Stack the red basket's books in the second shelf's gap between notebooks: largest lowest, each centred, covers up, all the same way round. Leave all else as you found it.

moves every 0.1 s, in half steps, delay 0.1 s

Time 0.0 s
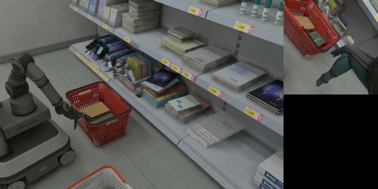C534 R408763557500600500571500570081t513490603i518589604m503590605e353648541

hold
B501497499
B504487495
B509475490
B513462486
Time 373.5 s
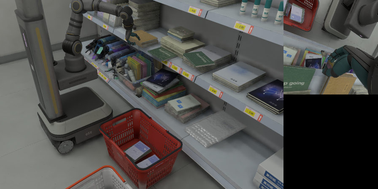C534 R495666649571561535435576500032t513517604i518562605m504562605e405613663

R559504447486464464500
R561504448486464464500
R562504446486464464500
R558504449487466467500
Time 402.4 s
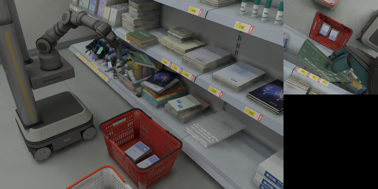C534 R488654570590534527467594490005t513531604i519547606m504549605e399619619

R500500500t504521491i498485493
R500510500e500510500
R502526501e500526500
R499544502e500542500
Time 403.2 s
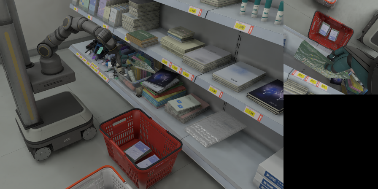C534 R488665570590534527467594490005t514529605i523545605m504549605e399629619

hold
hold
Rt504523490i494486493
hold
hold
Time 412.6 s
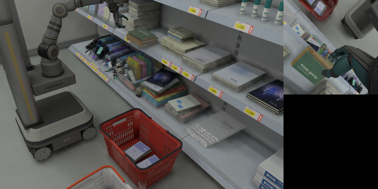C534 R471648692571550550459587471039t512513605i517566606m503565605e373618658

hold
hold
B496495501
B487485504
B477472506
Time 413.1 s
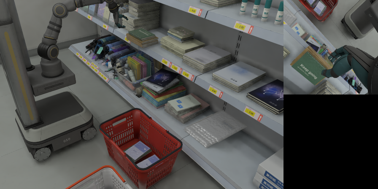C534 R470648688570550550459587470039t512513605i517566606m503565605e373618655

B469463509
B465457510
B464456510
B466459509
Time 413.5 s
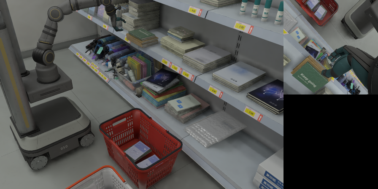C534 R467648668569550552460587470039t512513605i517566606m503565605e371618634

B472466508
B481476506
B491489503
hold
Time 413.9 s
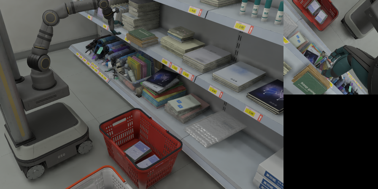C534 R466648659568550554461587469039t512513605i517566606m503565605e370618621

hold
hold
hold
hold
B500495500
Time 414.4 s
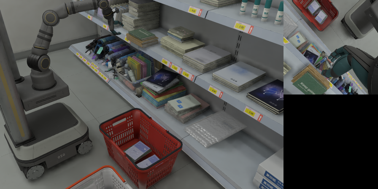C534 R466648660568550553461587469039t512513605i517566606m503565605e370618621

B499484500
B498471500
B497460500
B496451500
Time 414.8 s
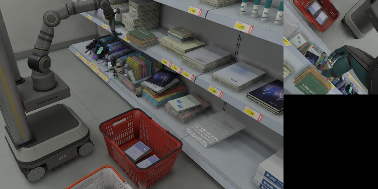C534 R470648653568550553461587469039t512513605i517566606m503565605e376618613

B495443500
B495437500
B495434500
B495433500
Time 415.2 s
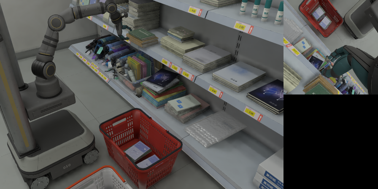C534 R486648630568550553461587469039t512513605i517566606m503565605e390618591

B495435500
B496440500
B496447500
B497456500
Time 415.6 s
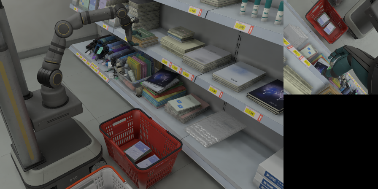C534 R499648610568550554461587469039t512513605i517566606m503565605e405618570

B498466500
B499478500
B499490500
hold
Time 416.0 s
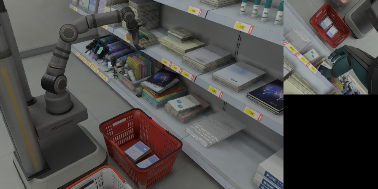C534 R507648599568550554461587469039t512513605i517566606m503565605e411618561

hold
hold
hold
hold
R500506500e500506500
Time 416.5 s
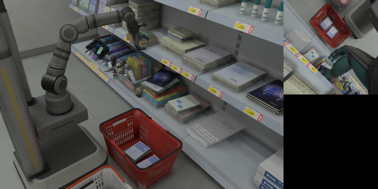C534 R506648600568550553461587469039t512513605i517566606m503565605e410618562

R500516500e500518500
R500532500e500534500
R500548500e500546500
R501564498e497554501
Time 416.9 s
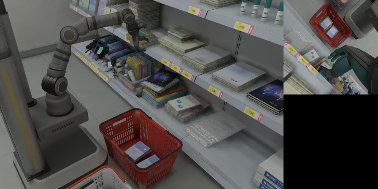C534 R506652600568550553461587469039t512513605i517566606m503565605e410622562

R501570498e497556501
R501566498e498556499
R500560500e500556500
R500556500e500556500
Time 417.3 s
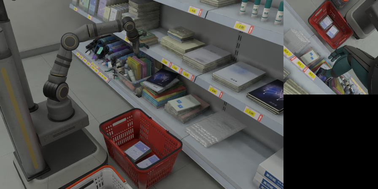C534 R506664600568550554461587469039t512513605i517566606m503565605e410631562

R500554500e500556500
R500554500e502556501
R500556500e500556500
R500554500e500558500
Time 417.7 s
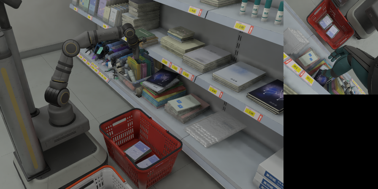C534 R506671600568550553461587469039t512513605i517566606m503565605e410640562

R500556500e500558500
R501556498e502558501
R503556499e502558501
R503550499e503558499
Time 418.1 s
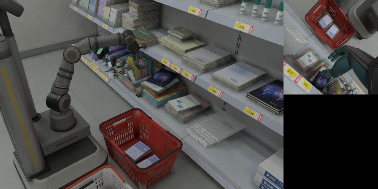C534 R506682600568550553461587469039t512513605i517566606m503565605e410649562

R500538500e503552499
hold
hold
hold
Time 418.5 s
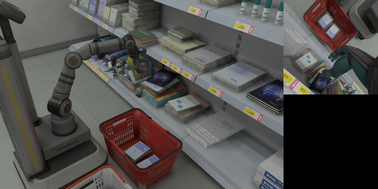C534 R506685600568550553461587469039t512513605i517566606m503565605e410655562

hold
R495526482508520505500t500498500i500502500m500502500e483494501
R489550462517542511500t500492500i500507500m500508500e469488496
R484570447523560515500t500487500i500513500m500513500
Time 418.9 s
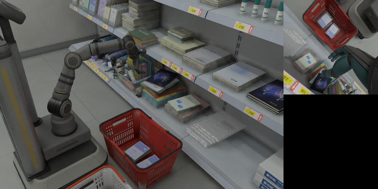C534 R506688598571550550457587475044t512511605i517568606m503568605e408655562

R483578441527566517500t500483500i500516500m500516500
R482580440527568517500t501483498i500516498m500517500
R482580440527570520500
R482580440526570519500
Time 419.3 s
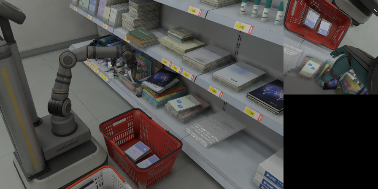C534 R503702586582552526444582511081t513491603i517588604m503589605e403652559

R483580439527570520500
R483580439526568519500
R484580440527568517500
R484578440527568517500
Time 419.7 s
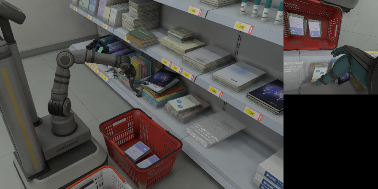C534 R501715576581558503447573543081t513490603i517589604m503589605e402651557

R485578438526570519500
R485578438527570520500
R485578438527570520500
R487578439527570517500
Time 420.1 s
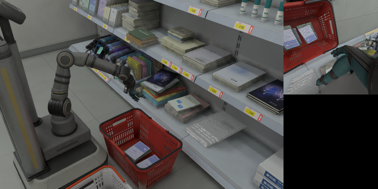C534 R498727566572567482462559571081t513490603i517589604m503589605e403651558

R488578437527570517500
R488578437527568517500e531510504
R489578436527568517500
R489578436527568517500
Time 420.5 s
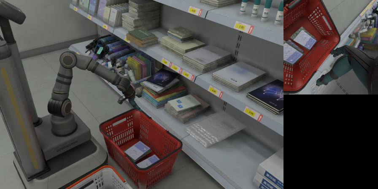C534 R496739557558576470484547587081t513490603i517589604m503589605e407653559

R489578436527570520500
R488578435527570520500
R488578435527568517500
R488578435527568517500
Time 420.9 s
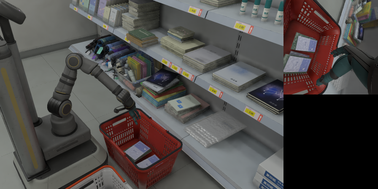C534 R494751546536586464515533593081t513490603i517589604m503590605e415657560

R489578433527568517500
R490578434527568517500
R489574436525566516500
R493554452518548512500
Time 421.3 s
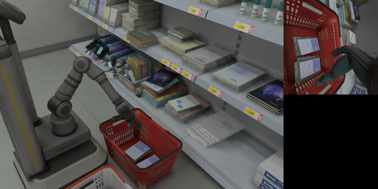C534 R491765535512594468549522584081t513490603i517589604m503590605e425663560

R496532473
hold
R499504497
hold
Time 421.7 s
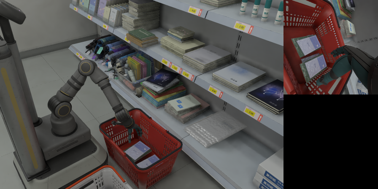C534 R490768533508595471555520581081t513490603i517589604m503590605e429665559

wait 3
Rt500499500i500502500
Rt500493498i500508497m500505498
Rt498487493i500515491m500512493
Rt499483489i500517488m500517489
Rt500486489i500514489
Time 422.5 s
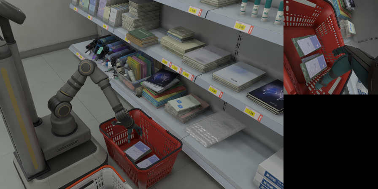C534 R490768533508595471555520581081t512474595i517604597m503603597e429665559

Rt504491492i500510491m501510492
Rt501496496i501507493
Rt501499498i501504495m500503497
Ri501503496
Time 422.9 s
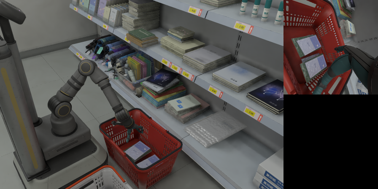C534 R490768533508595471555520581081t514469590i518610592m504610591e429665559

Rt500500499i500502496
R502500501500502500500t499500499
R503506502502510501500
R507516507501524503500i500499500e503500495
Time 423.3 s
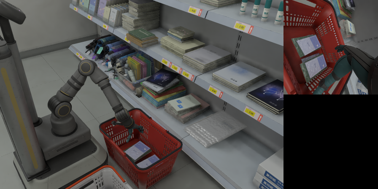C534 R491768533508595471556520580081t513469589i518611589m503611591e429665559

R512526515502542504500i500499501e503498488
R515534524503560502500e503494481
R517540533504578501500e505492477
R514538540507592500500e505492474
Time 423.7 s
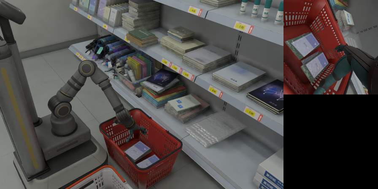C534 R492773536498596471576520562081t513469589i518610590m503611591e429665557

R512532548509604497500e501490472
R506520554509612494500e500488471
R499504557509618489500e498486470
R488490555509618487500e495486471
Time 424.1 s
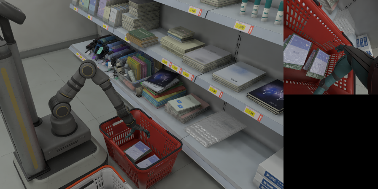C534 R493778544486597481598516509081t513469589i518610590m503611591e430663552

R483474551508612481500e493486474
R478464545504604479500e491486477
R475456539503592478500e490486479
R473456530500576481500e490488482
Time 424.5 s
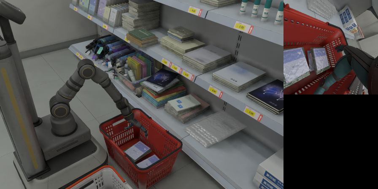C534 R490772553490599494586506449081t513469589i518610590m503611591e429661549

R476460522499558483500e493490486
R481470514499540487500e495494490
hold
R493492503499510497500
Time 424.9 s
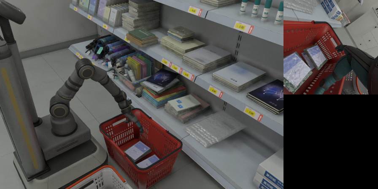C534 R487768555495600495573500432081t513469589i518610590m503611591e428660547

hold
R500498500
hold
hold
R504522505t500502502i500498501m500499500
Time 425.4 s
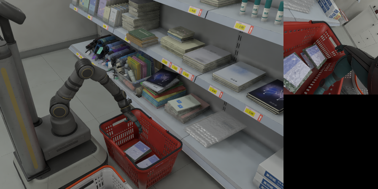C534 R487768555495600495572500431081t513469589i518610590m503610591e427660546

R508548510498500499500t500503503i500495503m500498501
R512582518t500502502i500497502m500498502
R515606521t500503502i500497502m500499501
R519630526498500499500t500508506i500494504m500497502
